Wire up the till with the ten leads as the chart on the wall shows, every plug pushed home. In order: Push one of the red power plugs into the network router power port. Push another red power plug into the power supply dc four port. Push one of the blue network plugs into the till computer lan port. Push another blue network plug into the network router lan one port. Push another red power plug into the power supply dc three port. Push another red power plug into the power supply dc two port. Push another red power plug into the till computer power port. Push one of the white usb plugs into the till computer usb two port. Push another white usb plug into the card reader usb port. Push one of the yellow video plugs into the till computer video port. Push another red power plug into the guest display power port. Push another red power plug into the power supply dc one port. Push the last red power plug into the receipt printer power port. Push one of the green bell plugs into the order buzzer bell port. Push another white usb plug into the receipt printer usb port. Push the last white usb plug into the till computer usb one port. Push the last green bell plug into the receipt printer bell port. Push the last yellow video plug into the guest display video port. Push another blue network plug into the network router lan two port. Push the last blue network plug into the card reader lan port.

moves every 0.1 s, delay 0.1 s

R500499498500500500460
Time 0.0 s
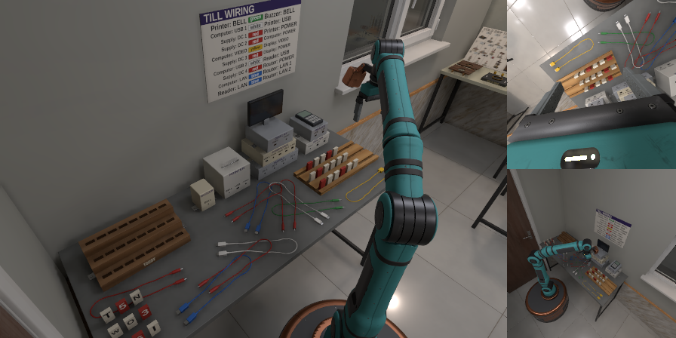C540 R604653501500600500408500461110

R498496498501498500460
R497492497501496500460
R490490493503487502460
R482490487505477503468
R473495481507467505500
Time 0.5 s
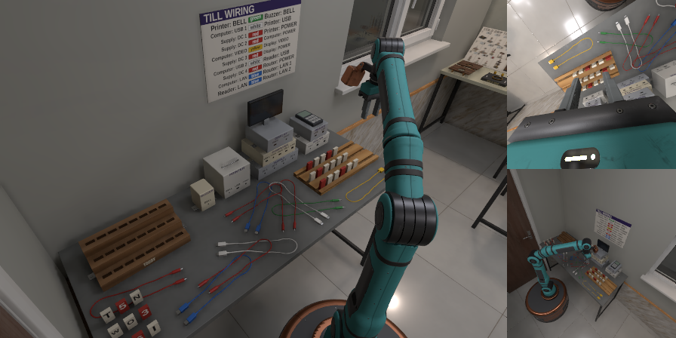C540 R602651500499600502412500452029

R466502476509460506500
R461511474509457508500
R459520472508456509500
R458527470506456510500
R457534470505455511500
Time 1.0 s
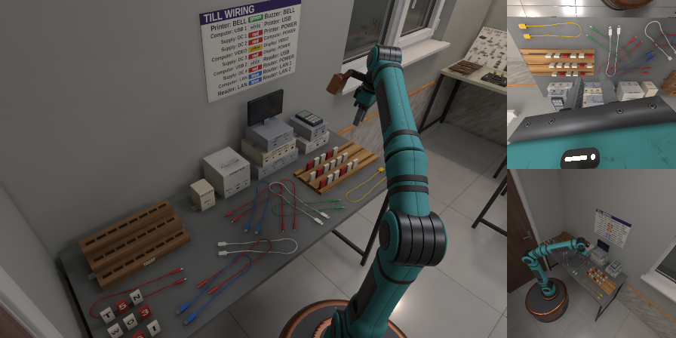C540 R588656491486599508450500413029

R456540469504455512500
R456545469503455512500
R456550468501456512500
R457554468500456512500
R458559469498456513500
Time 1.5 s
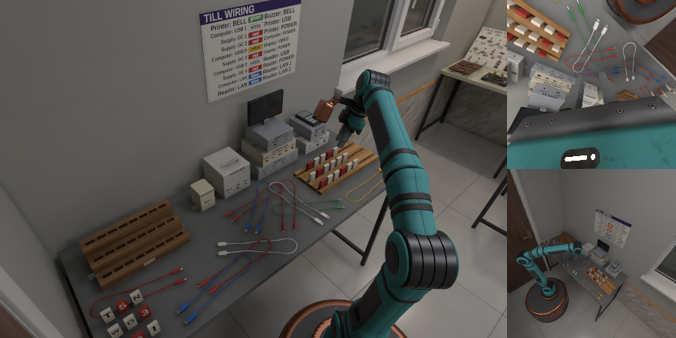C540 R572673479470595498506500400029

R458562469496455512500
R459566470495455512500
R460569471494455511500
R461572472492455510500
R463575474491456509500
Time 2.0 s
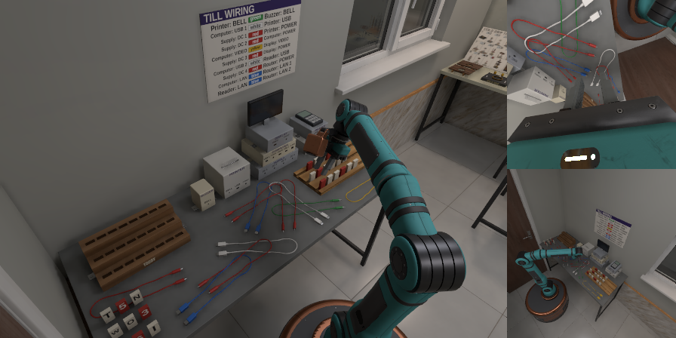C540 R556698469464589473561500421029

R465577476490456508500
R467578479490456507500
R471573483490458506500
R475565487490461505500
R481551492491468503500
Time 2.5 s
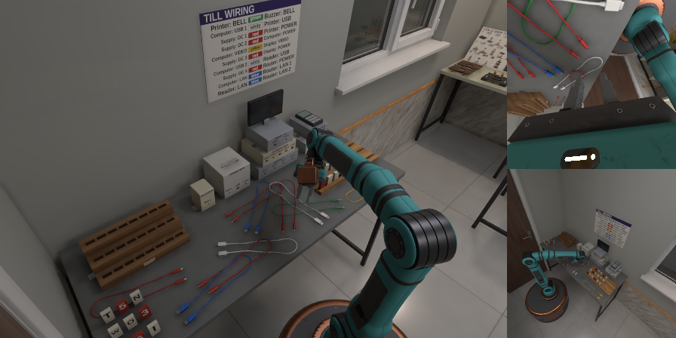C540 R544726461480582446594500466029

R487537496493476502500
R493522499496485501500
hold
hold
hold
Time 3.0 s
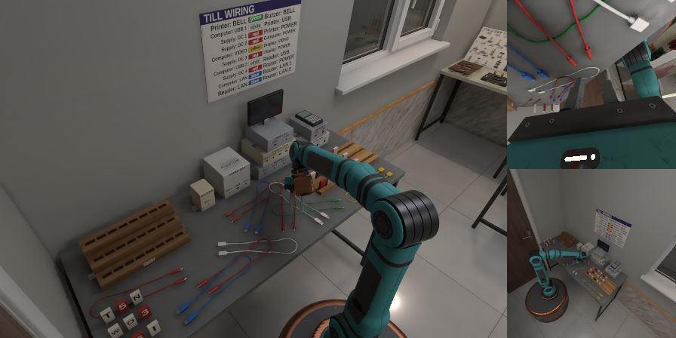C540 R541736460492578438599500487029

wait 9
R500503498500499500500
R500509496
R500519491500498500500
R501526488500497500500
R501530488
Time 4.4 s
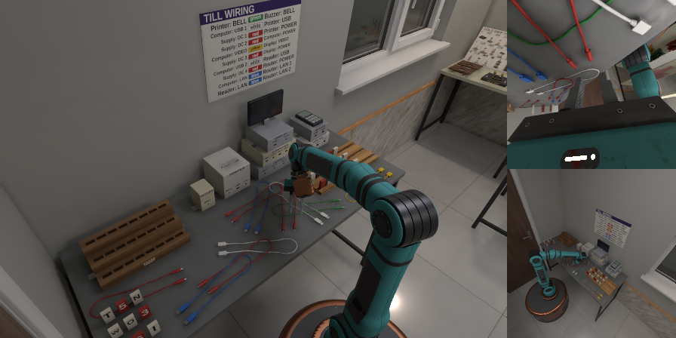C540 R541739459493578437599500488029

R501530491
R500524495
R500518498
R500510499
hold
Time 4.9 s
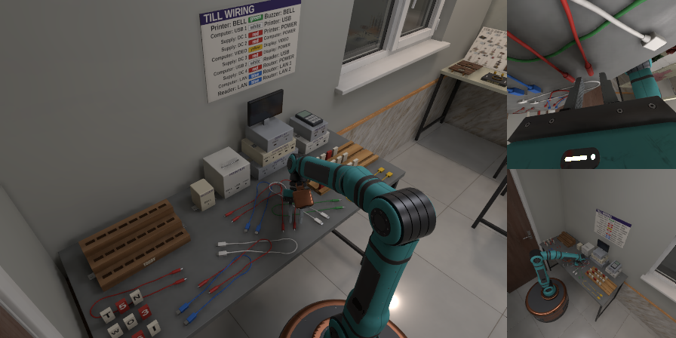C540 R541749457494578437600500490029

hold
hold
hold
R500501500
R501503500
R501505500
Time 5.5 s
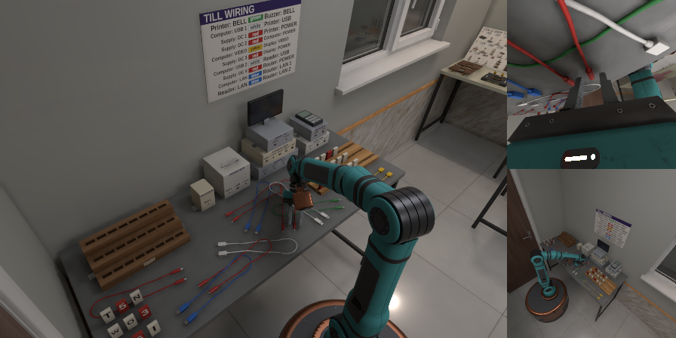C540 R541751457494578437600500490029

R501506499
R500506499
R500505499
R500505499
R500505500
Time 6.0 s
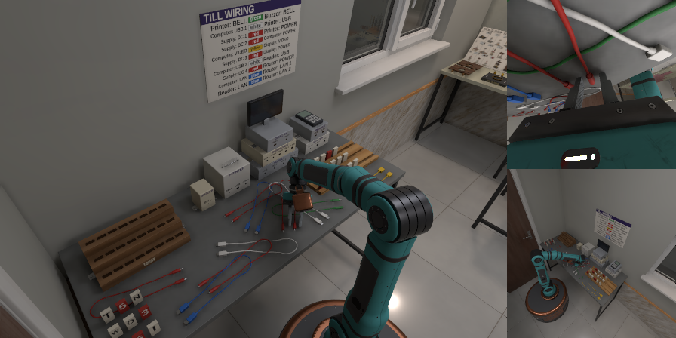C540 R541753457494578437600500490029

R500499499
hold
hold
hold
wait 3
R501498500500500500470
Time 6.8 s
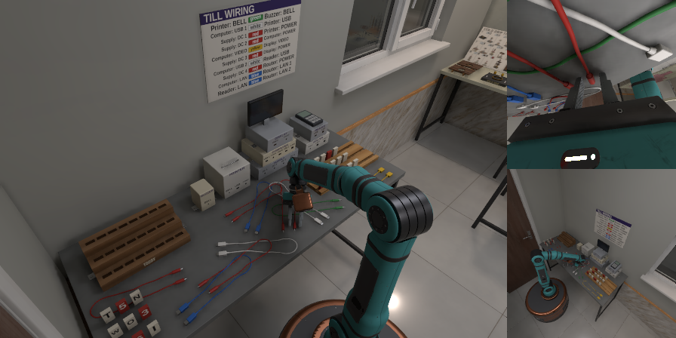C540 R541753457494578437600500490029

hold
hold
R500498499
hold
hold
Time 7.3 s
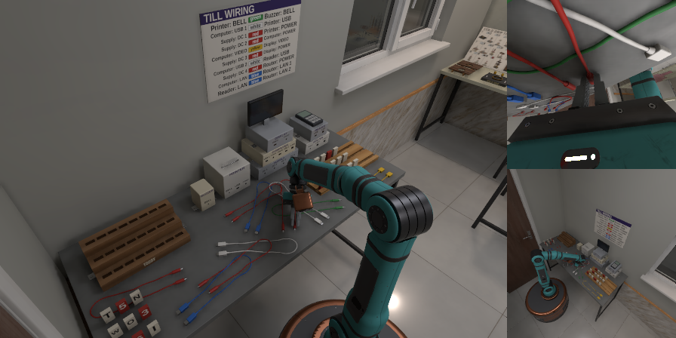C540 R541752457494578437600500490010

hold
hold
hold
hold
R501490502501501500500
R503478506501503500500
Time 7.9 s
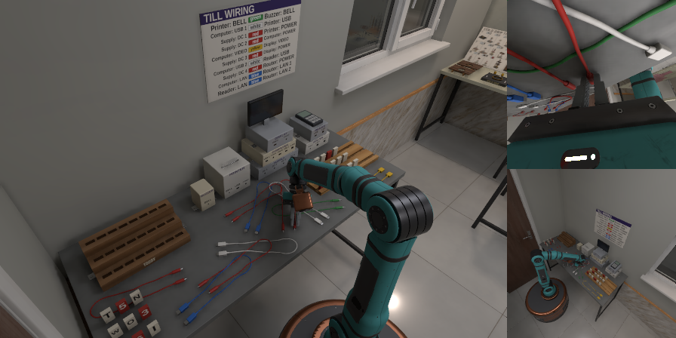C540 R541752457494578437600500490010

R507461516501508500500
R511447526501513500500
R514438538502519500500
R516434547502523499500
R517434554502527499500
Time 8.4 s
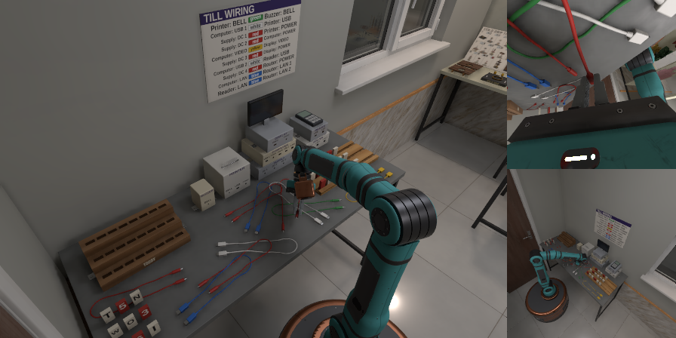C540 R544736465485579440597500477010

R517436559502531499500
R515440562503534499500
R512444565503536499500
R507453566503538499500
R503463567502539499500
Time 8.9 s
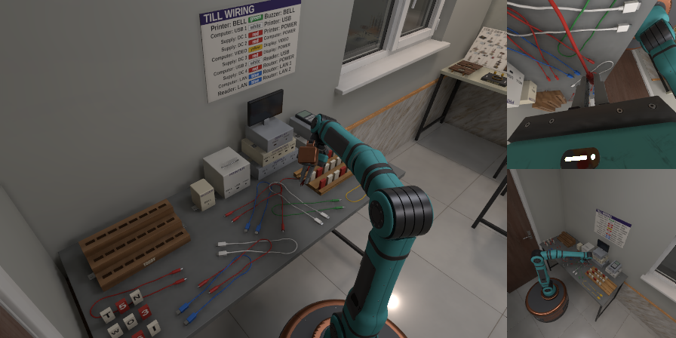C540 R549714488464581453580500439010

R503476567503540499500
R506486568503540500500
R514494568504540500500
R522500570505540500500
R531503571506540500500
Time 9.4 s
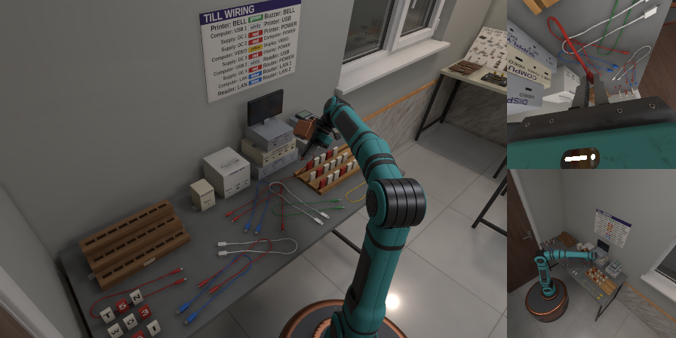C540 R551706511449582475545501410010

R538505571507540499500
R543508572507540499500
R546511572506540498500
R548517571506540498500
R548525570506540498500
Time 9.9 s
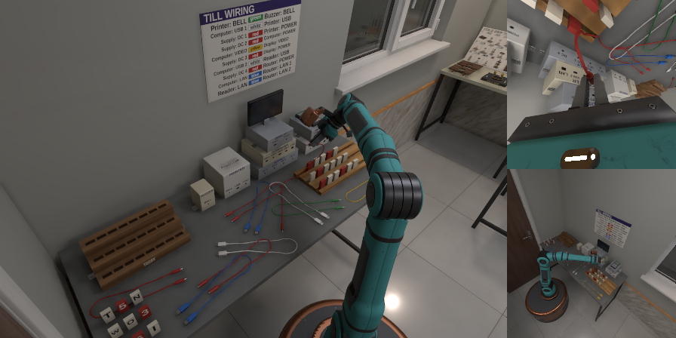C540 R564708538445583508495507400010

R545537565506539497500
R539549558505538497500
R527561549505536497500
R515566540505533497500
R500565534504528497500
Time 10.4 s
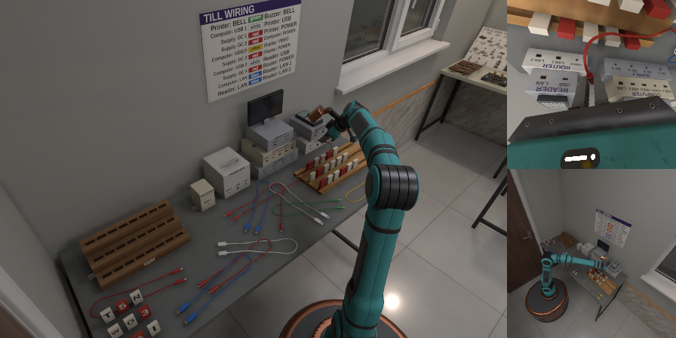C540 R581725564461583539445513418010

R489556529503523497500
R484541525502517498500
R484527520502511498500
R488513513
R493506506501503499500
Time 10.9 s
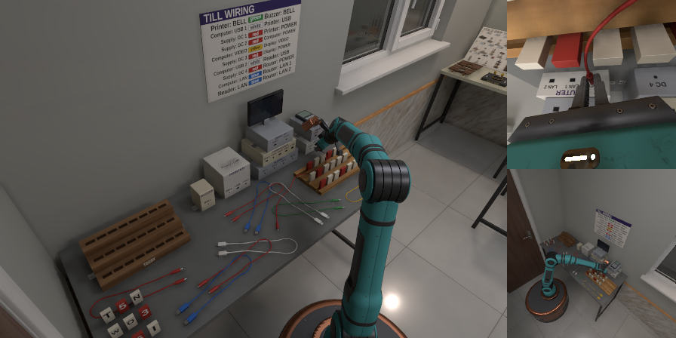C540 R577743575475583550426517435010

hold
hold
hold
hold
hold
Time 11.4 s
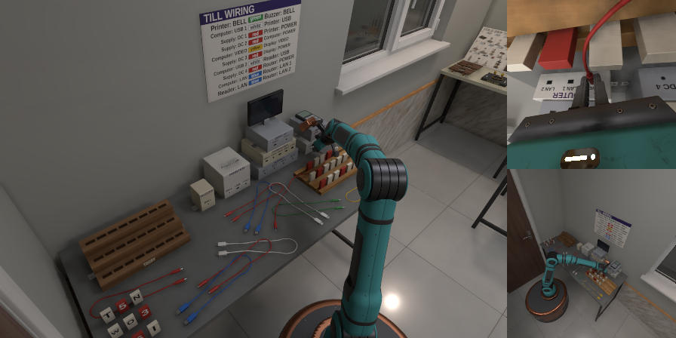C540 R576745576476583551425518436010

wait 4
R499498499
hold
hold
R499499499
R498501500500500501500
R498503500
R497505501
R497505501501500501500
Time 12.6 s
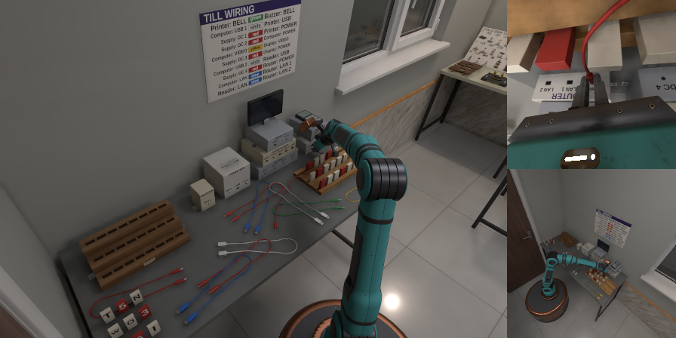C540 R576745576476583551425517436010

R496503502
R496501503
R495499504
R495499505
R494499505
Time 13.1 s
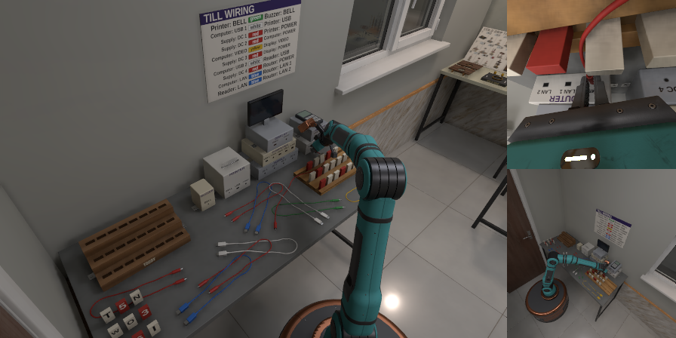C540 R575747577476582551424517437010

R494499506
R493499507
R492499508
R491499509
R491499510
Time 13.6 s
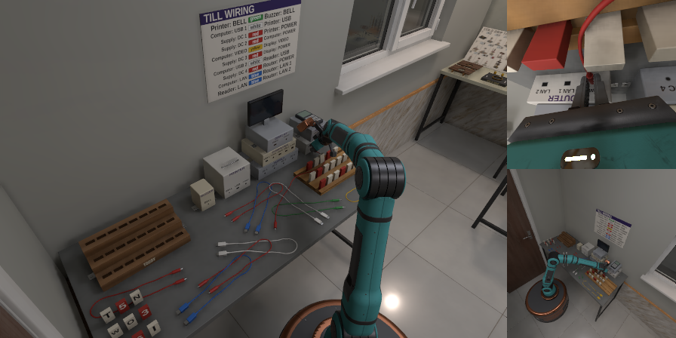C540 R574747578477583550425517437011

R500499499501500501500
R501499497
hold
hold
hold
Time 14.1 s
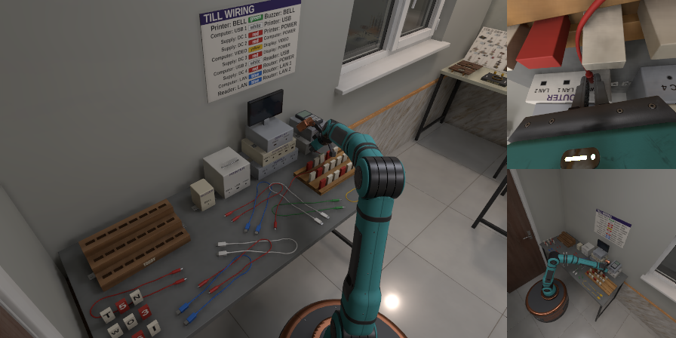C540 R573747579476583551424517437010

hold
R499499498500499500500
R497499499
R496499501
R496499502
R495499503
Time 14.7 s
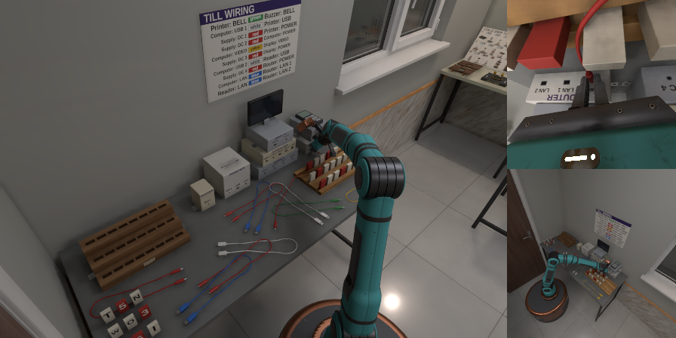C540 R574747579476583551425517437010

R494499504
R493499506501500501500
R492499507
R491499508
R491499509
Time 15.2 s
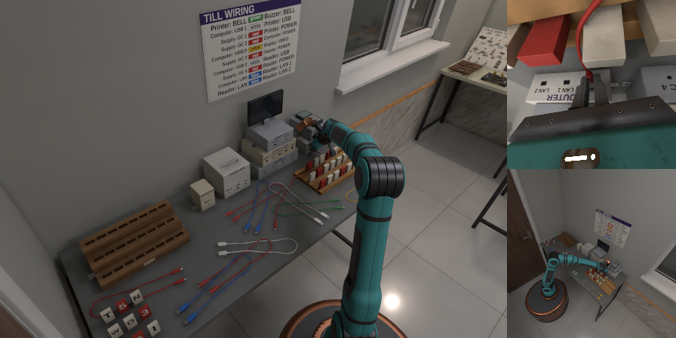C540 R573746579477584550424517437011

R491500509
hold
hold
R499499499501500500500
R499499499501500501500
hold
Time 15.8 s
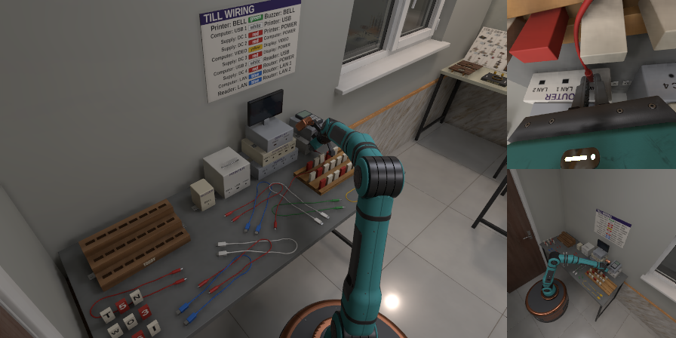C540 R573746580477584550424517437010

hold
hold
hold
R499499498501499500500
R500500497
R503499493499500498500
